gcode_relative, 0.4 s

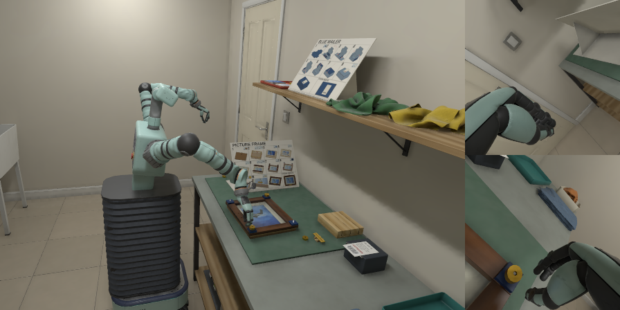R 402 -562 921, 0 -1 -100, 2 -100 1, 21, tips 13 23 105, 20 56 106, 5 56 105. L 411 362 1155, 1 0 -100, -100 3 -1, 0, tips 12 -36 104, 20 -41 105, 6 -43 105. Base. Camera -45 -1661 1635, 30 90 -33, 95 -30 5

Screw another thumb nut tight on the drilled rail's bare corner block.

T1 G91 G1 X-49.1 Y44.6 Z18.5 A0.5 B0.2 C9.8 S35.6
T1 M100 (thumb) 0.0 -7.7 0.0
T1 M100 (index) 0.0 6.8 0.0
T1 M100 (middle) 0.1 6.5 -0.6
T2 G91 G1 X-0.8 Y-0.1 Z0.3
